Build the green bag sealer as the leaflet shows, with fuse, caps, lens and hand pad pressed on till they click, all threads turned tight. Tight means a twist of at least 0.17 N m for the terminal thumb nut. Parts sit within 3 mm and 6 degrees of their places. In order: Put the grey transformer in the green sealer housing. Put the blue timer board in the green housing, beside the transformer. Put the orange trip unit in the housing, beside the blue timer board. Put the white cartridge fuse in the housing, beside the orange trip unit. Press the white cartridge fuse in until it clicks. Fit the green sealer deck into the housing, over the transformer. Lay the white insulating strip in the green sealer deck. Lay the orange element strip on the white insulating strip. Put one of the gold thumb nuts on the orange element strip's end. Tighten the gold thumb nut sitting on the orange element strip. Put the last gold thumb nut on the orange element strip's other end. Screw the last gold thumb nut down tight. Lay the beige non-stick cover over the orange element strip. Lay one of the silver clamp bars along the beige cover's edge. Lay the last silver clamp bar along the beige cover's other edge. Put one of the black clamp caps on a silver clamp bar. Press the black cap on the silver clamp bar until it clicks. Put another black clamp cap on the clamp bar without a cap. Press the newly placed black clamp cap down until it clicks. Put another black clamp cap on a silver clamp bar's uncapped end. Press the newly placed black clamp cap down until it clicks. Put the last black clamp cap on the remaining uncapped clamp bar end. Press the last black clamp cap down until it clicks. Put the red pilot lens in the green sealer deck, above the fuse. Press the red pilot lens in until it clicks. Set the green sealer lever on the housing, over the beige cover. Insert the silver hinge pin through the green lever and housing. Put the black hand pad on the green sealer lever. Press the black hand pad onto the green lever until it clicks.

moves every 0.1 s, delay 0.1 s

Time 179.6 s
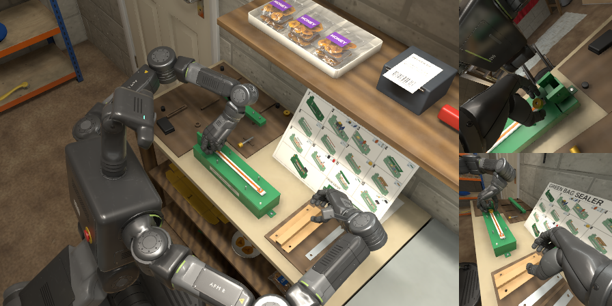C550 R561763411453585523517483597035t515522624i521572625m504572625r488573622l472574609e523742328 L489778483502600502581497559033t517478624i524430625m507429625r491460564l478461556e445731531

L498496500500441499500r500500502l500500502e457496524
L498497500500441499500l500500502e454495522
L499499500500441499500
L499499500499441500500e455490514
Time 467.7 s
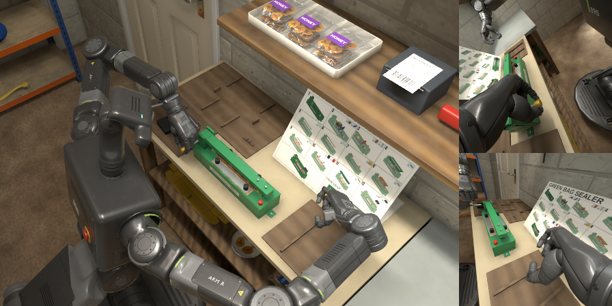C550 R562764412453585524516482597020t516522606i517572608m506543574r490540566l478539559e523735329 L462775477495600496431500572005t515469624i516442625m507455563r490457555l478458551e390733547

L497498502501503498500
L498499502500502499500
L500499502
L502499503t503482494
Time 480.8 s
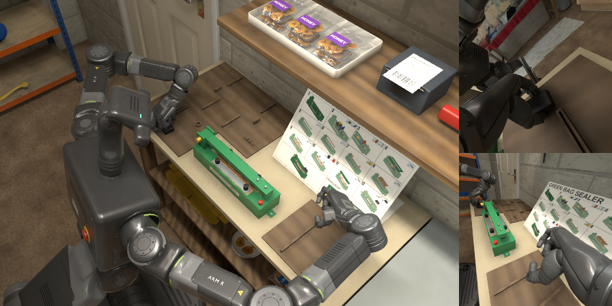C550 R562764412453585524516482597020t516522606i517572608m506543574r490540566l478539559e523735329 L440795523500600499582501557039t515483624i525430626m507429626r490460566l479461560e389741548

Lt502478496i498510497m499510497r500500497l500500497
Lt503468491i498514495m499514495l501500497
Lt503470492i498515496m499512496r500500497
Li498517496m500513496r500500497l501499498
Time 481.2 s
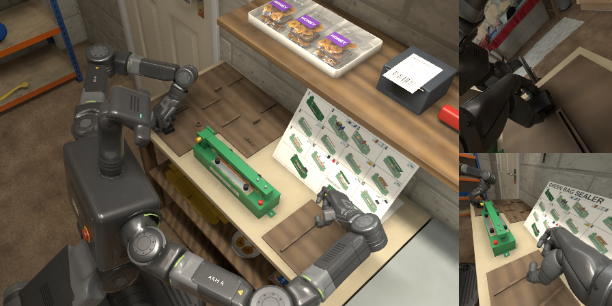C550 R562764412453585523516482597020t516522606i517572608m506543574r490540566l478539559e523735329 L440795523500600499582500557034t515481624i524432626m506431625r490460564l479461557e389741548

Lr500500497l501500498
Lm500513495r500500497l500500498
Lt503470491i497516495r500500497l500500498
hold
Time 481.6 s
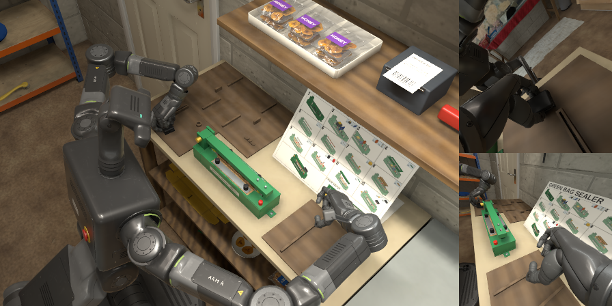C550 R562764412453585524516482597020t516522606i517572608m506543574r490540566l478539559e523735329 L440795523500600499582500557034t515481624i525432626m507432625r490460561l479460555e389741548

L499497500r500499497l500499498
L500490499
L502482495501496500500
L507477487501487500500r499499499l500499499
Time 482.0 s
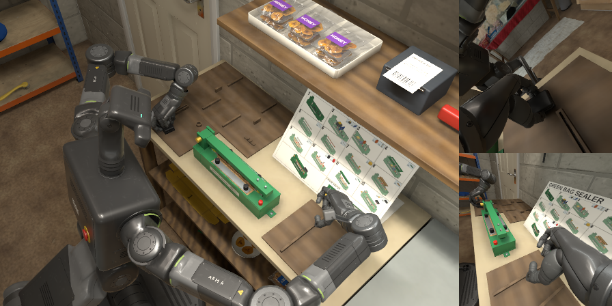C550 R562764412453585523516482597020t516522606i517572608m506543574r490540566l478539559e523735329 L440794523500600499582500557034t515481624i524432626m507432625r491460558l479460553e389741548

L513474478500477500500
L519472470500468500500e503490500
L523470465500464500500r500498499l500499499e502487500
L524469463499461500500e501488499
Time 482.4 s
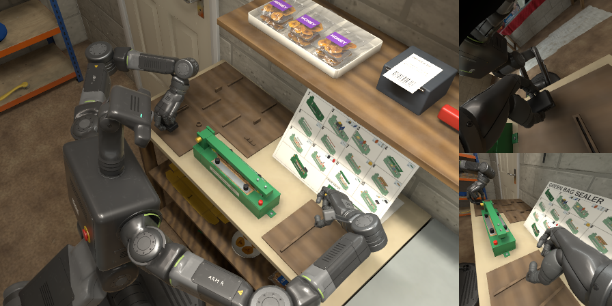C550 R562764412453585524516482597020t516522606i517572608m506543574r490540566l478539559e523735329 L445784515500600500563500578034t515481624i524432626m507432625r490459557l478459552e390738548

L524469462499461499500e499490499
L524469461499460499500e500488498
L525471461500460499500e503487498
L527474462500460499500e505485497
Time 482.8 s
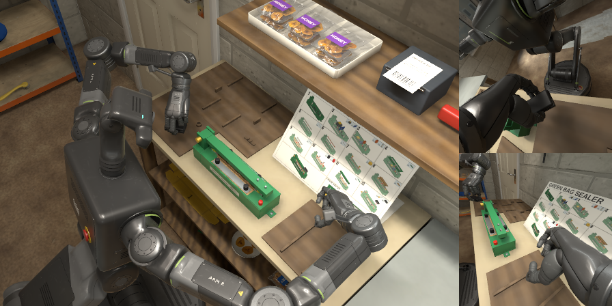C550 R562764412453585523516482597020t516522606i517572608m506543574r490540566l478539559e523735328 L455772500500600500514500599034t515481624i524432626m507432625r490457556l478458551e390733547

L529479463499461499500e508483497
L532484463499461499500e514479496
L534488462499460499500e521473493
L536492462500460499500
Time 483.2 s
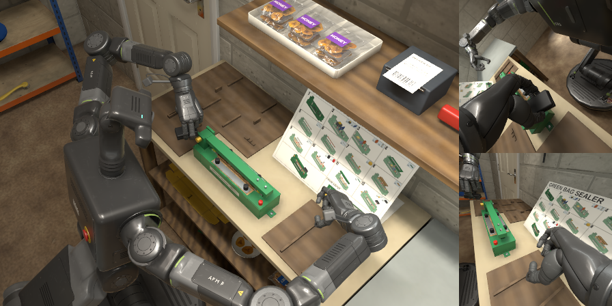C550 R562764412453585523516482597020t516522606i517572608m506543574r490540566l478539559e523735329 L465764487500600500467500594034t515481624i524432626m507432625r490457556l478458551e394726546

L537495462500461499500
L538499464500462499500
L539499466500462499500e544449467
L541499467500461498500e548446455
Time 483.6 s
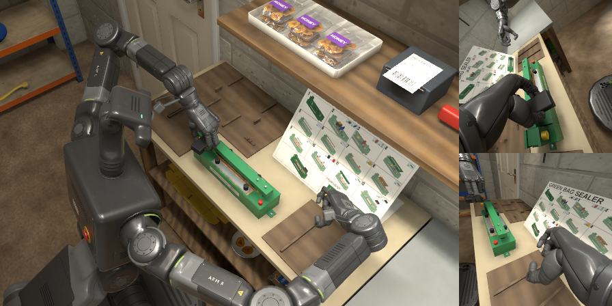C550 R562764412453585523516482597020t516522606i517572608m506543574r490540566l478539559e523735329 L482762470499600500419499558034t515481624i524432626m507432625r490457556l478458551e408711540

L543499468500460498500e551450446
L544499469500460498500e553458439
L545499472500461499500e553469434
L547499473501460499500e556485436
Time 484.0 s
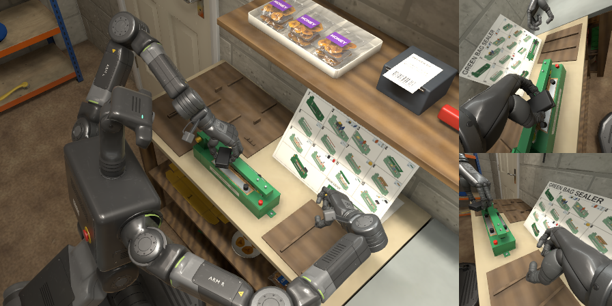C550 R562764411453585524516482597020t516522606i517572608m506543574r490540566l478539559e523735329 L497762459499600500401499515034t515481624i524432626m507432625r490457556l478458551e428691520

L545499474501461499500e554498438
L542499475500464499500e548507443
L536499478500469499500e543516453
L526502484500476499500e536522468
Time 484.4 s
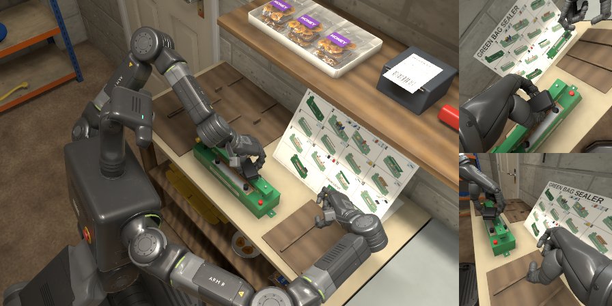C550 R562765411453585523516482597020t516522606i517572608m506543574r490540566l478539559e523735329 L517762447499600500410499457034t515481624i524432626m507432625r490457556l478458551e448688496

L516505490500484499500e527522481
L508509496500492499500e518519492
L502510499e512515499
L499507500e508512502
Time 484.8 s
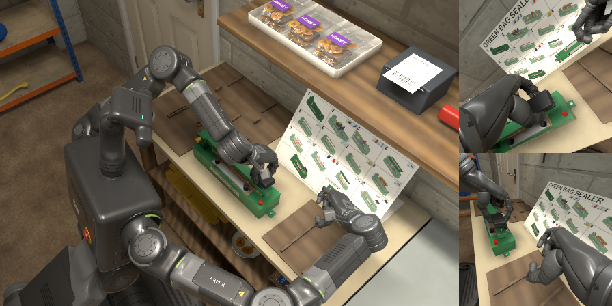C550 R562764411453585524516482597020t516522606i517572608m506543574r490540566l478539559e523735329 L526763442500600500423500436034t515481624i524432626m507432625r490457556l478458551e459696487

L498503500e506509502
Li499515496m499512496
hold
hold
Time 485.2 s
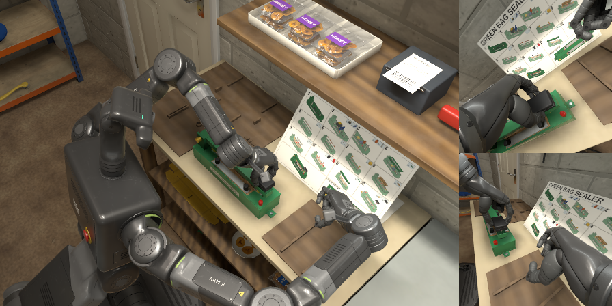C550 R562764412453585524516482597020t516522606i517572608m506543574r490540566l478539559e523735328 L526766441500600500424500435034t515481624i524432626m507432625r490457556l478458551e461700489

hold
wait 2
L498498501500500500500
hold
hold
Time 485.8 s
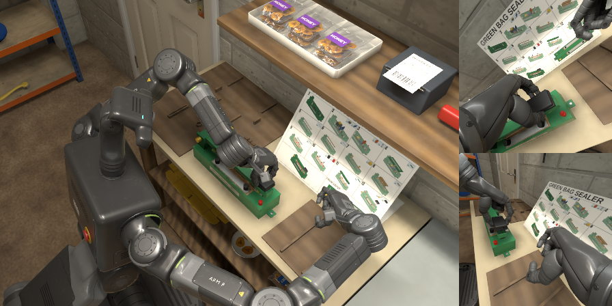C550 R562764411453585524516482597020t516522606i517572608m506543574r490540566l478539559e523735329 L526766442500600500424500435034t515481624i525432626m507431625r490457556l478458551e461700489

L499499501
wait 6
L498499500
L497501499501498500500e504504496
L497503499502498500500e506507496
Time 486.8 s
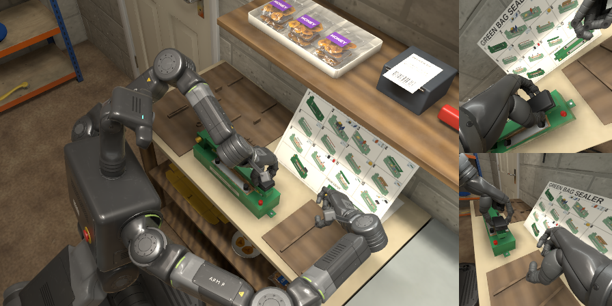C550 R562764412453585524516482597020t516522606i517572608m506543574r490540566l478539559e523735329 L526766442500600500424500435034t515481624i525432626m507431625r490457556l478458551e461700489

L498505499502498500500e507510498
L498505500e507511501
L498504500e506511503
L498503500e505510503
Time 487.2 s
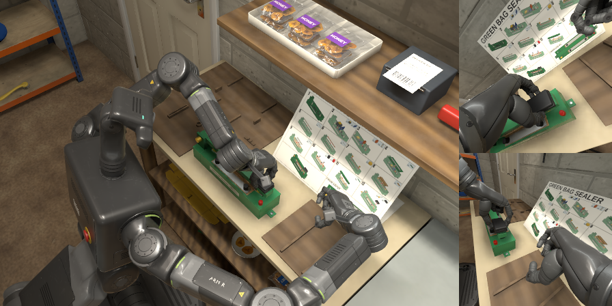C550 R562764411453585524516482597020t516522606i517572608m506543574r490540566l478539559e523735329 L525769441500600502425501433034t515481624i525432626m507431625r490457556l478458551e463703489

hold
L499500500
hold
hold
Lt503472492
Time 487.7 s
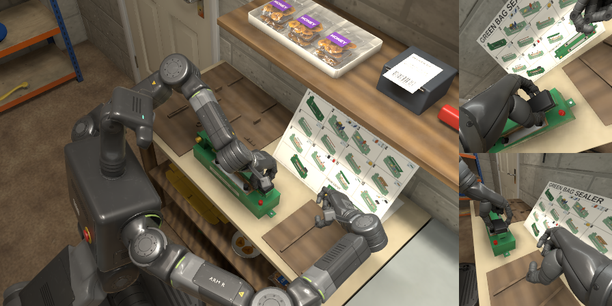C550 R562764411453585524516482597020t516522606i517572608m506543574r490540566l478539559e523735329 L525769441500600502425501433034t515481624i525432626m506431625r490457556l478458551e464705489

Lt501486497i499507498m499506498
Lt500501500i500499500m500500501
Lm500499500
Lt500501500i500498500m500498500
Lt500501500i500498500m500498499
Lt500503500i500497500m500497500
Lt500508500i499489500m500492500r500501502l500500502
Lt500505500i499491499r500502506l501502505
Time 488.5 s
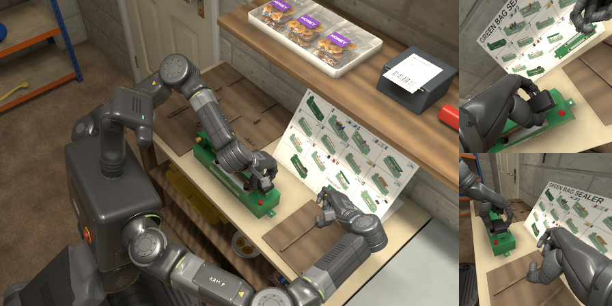C550 R562764411453585524516482597020t516522606i517572608m506543574r490540566l478539559e523735329 L525769441500600502425501433040t515484624i525428626m506428625r490457556l478458551e464705489

Lt500501500i499494499r500502504l501503506
Lt500497500i500499499r500503504l500501503
L499495501r500502503l500500502e501503502
L499488500i500501500r500501503l500500502e502506504
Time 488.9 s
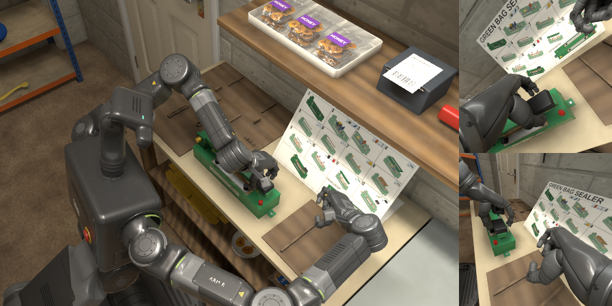C550 R562764411453585524516482597020t516522606i517572608m506543574r490540566l478539559e523735329 L525769441500600502425501433052t515488624i524420625m506421626r490460561l478460556e464705489

L499484500500502499500r500500502e503509506
L498485500500504500500r500500502e501506506
L498490501500508500500l500500501e500508511
L498494501500513500500r500499501e499509514
